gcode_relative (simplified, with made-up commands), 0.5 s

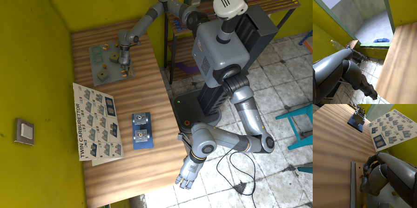R 538 -254 39, 0 0 -100, 53 85 0, 7, tips 17 30 108, 25 63 109, 6 44 75, -13 40 66. L 423 509 239, 1 0 -100, -64 -77 0, 96, tips 17 13 122, 29 -106 123, 6 -107 125, -18 -107 121. Base. Camera 523 502 1064, -8 -38 -92, -96 29 -3

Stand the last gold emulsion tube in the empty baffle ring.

T1 G91 G1 X-0.1 Y0.2 Z-8.4 A0.0 B0.0 C0.0 S7.3
